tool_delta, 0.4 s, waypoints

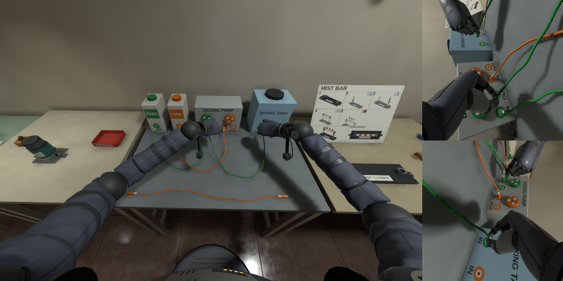R 272 504 527, 23 70 67, -95 1 32, 0, tips 15 37 124, 17 55 125, 7 45 63, -10 43 57, -22 42 51. L -12 506 535, -20 70 68, -96 -1 -27, 0, tips 15 -37 124, 17 -55 126, 7 -45 63, -10 -43 57, -22 -42 52. Base. Head 0 47. Camera 589, 0 73 68, 100 0 0

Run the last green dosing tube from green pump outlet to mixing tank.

R494505512492500494500t500505499i500495499m500499504r500499503l501500502 L501476504508500506501t500494499i500506498m500501501r500501500l500500500 B500500500
